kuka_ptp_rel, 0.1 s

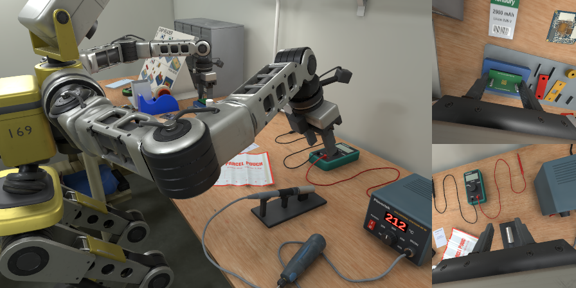R joints 110 76 -97 100 -94 76 24, 498 -409 142, 47 0 -88, 0 -100 0, 45. L joints 92 38 -90 71 91 -91 34, 549 251 39, 0 0 -100, 1 -100 0, 63. Torso joints 231. Base. Camera 7 -834 460, 42 78 -46, 87 -48 -2

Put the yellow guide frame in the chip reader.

L: GRIP(58.0)
